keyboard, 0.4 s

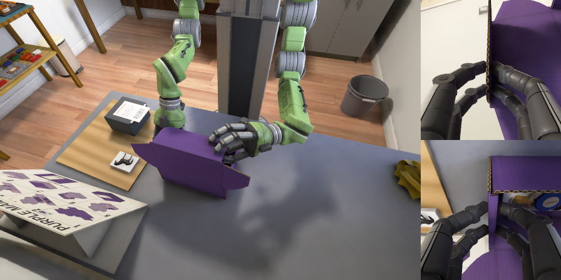R -156 575 389, -12 91 -39, 95 0 -30, 6, tips 19 -9 146, 18 13 146, -18 11 147, -18 -10 147. L -5 442 299, -92 -17 -35, -8 96 -25, 0, tips 19 5 146, 18 -11 147, -18 -9 147, -18 7 147. Base. Camera 645, -3 81 59, 100 4 0

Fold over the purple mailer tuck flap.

R> w1 z5 thumb 0 -6 1 index 0 8 2 middle 0 9 2 ring 0 -9 2 L> d1 r14 i19 l6 z14 thumb 0 10 0 index 0 -10 0 middle 0 -11 0 ring 0 10 0
